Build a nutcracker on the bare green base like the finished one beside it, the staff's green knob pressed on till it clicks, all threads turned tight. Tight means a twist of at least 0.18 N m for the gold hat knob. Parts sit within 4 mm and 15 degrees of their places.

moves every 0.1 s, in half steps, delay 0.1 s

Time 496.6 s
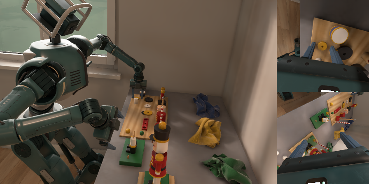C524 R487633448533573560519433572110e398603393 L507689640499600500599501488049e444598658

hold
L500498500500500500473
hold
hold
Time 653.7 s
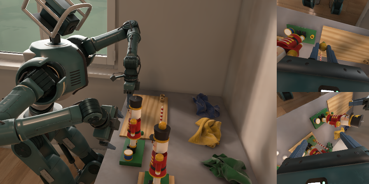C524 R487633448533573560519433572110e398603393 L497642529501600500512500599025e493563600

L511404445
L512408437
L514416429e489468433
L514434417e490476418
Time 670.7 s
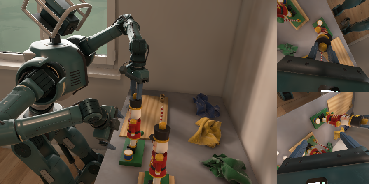C524 R487633448533573560519433572110e398603393 L504617495501600499433501574032e488552568

L500500500500436500500
L500500500500476500500
hold
L500500500500500500485
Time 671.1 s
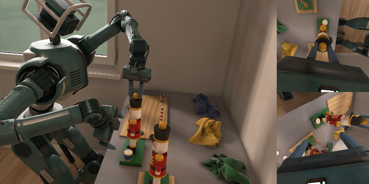C524 R487633448533573560519433572110e398603393 L504617495501600500406501534032e485549567

hold
hold
hold
L500500500500508500500
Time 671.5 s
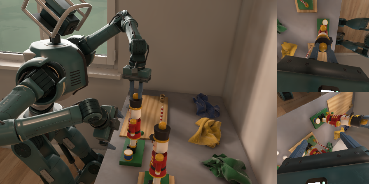C524 R487633448533573560519433572110e398603393 L504617495501600500406501533025e485549567

L500500500500546500491e506506503
L500500500500586500500
L500500500500606500500
L500500500500608498500e519526508
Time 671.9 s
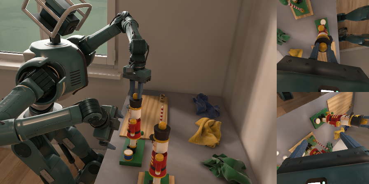C524 R487633448533573560519433572110e398603393 L504617495501600500428501569025e488553568

L500500500500610498500
L500500500500610498500e515524505
L500500500500610500500
L500500500500610500500e514522503
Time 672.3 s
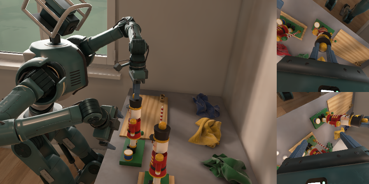C524 R487633448533573560519433572110e398603393 L504617495501600499490501599024e491557569

L500500500500610500500
L500500500500610498500
L500500500500610498500e510520502
L500500500502610498500
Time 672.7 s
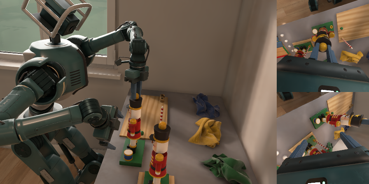C524 R487633448533573560519433572110e398603393 L504617495501600499572500569024e494563570

L500500500502610498500
L500500502500610498500e508520500
L502500502500610498500
L502500500500610498500e506516499
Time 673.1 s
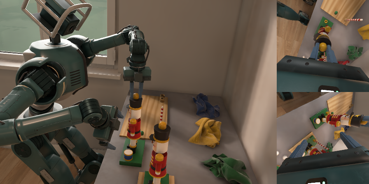C524 R487633448533573560519433572110e398603393 L504617495500600499600500506024e496566570

L500500500500610498500
L500500500500612498500
L500500500500612498500e504514499
L500500500500610498500
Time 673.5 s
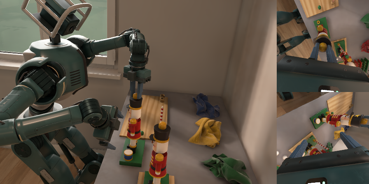C524 R487633448533573560519433572110e398603393 L504617495500600499573499432024e497571570

L500500500500610498500
L500500500500610498500e503512496
L500500500500610500500
L500500500500610498500
